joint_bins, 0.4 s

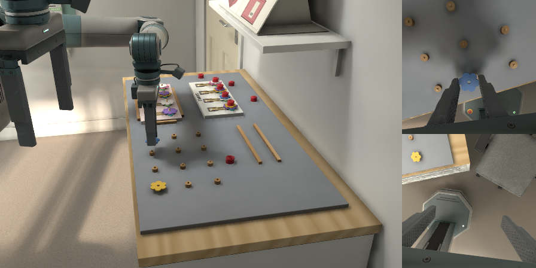R joints 119 46 -83 129 -56 98 -93, 397 -196 311, 0 0 -100, 0 -100 0, 128. L joints 75 50 -76 132 84 -98 90, 454 221 62, 0 0 -100, 17 -99 0, 37. Torso joints 691. Base. Camera 753 -792 616, -14 88 -46, 99 15 -1

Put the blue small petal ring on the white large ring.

128 128 128 128 128 128 127 255 123 176 138 127 133 136 105 66 128 128 128 128
